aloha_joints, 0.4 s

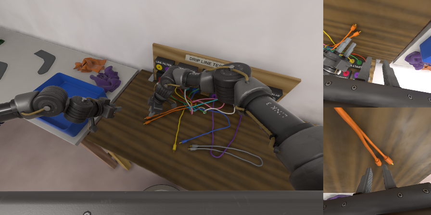R joints 76 -2 -109 58 -47 8 62, 566 59 61, -1 38 -93, -100 -2 0, 25. L joints 62 54 -83 124 -41 -42 104, 520 220 174, 58 -32 -75, 48 88 0, 28. Torso joints 858. Base. Head 0 54. Camera 123 -1 724, 58 0 -81, 0 -100 0
[1.076, 0.950, -1.447, 2.159, -0.718, -0.736, 1.815, 0.25, 1.321, -0.037, -1.908, 1.005, -0.827, 0.147, 1.079, 0.23, 0.858, 0.000, 0.000, 0.000, -0.001, 0.948]

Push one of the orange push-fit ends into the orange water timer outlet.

[1.078, 0.947, -1.448, 2.160, -0.722, -0.739, 1.819, 0.25, 1.267, -0.250, -2.037, 0.674, -0.897, 0.225, 1.036, 0.23, 0.858, 0.000, 0.000, 0.000, -0.001, 0.947]
